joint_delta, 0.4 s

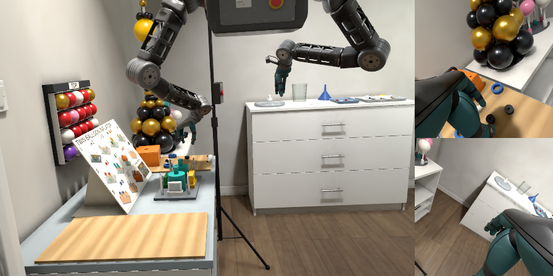R joints 5 43 -47 134 0 -83 61, 371 -139 324, 0 0 -100, 100 -1 0, 96, tips 15 -12 123, 21 106 124, 4 106 125, -13 107 122. L joints -20 34 -33 104 -27 -75 119, 311 315 116, 15 -1 -99, -43 -90 -6, 22, tips 15 -21 124, 15 -73 126, 7 -43 74, -10 -40 66. Torso joints 576. Base. Camera -1239 100 476, 97 7 -22, 6 -100 -6

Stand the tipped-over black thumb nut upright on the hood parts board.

R500500500500499500500500 L382449504461381517754501t500500500i500500500m500500500r500500500 B500500500
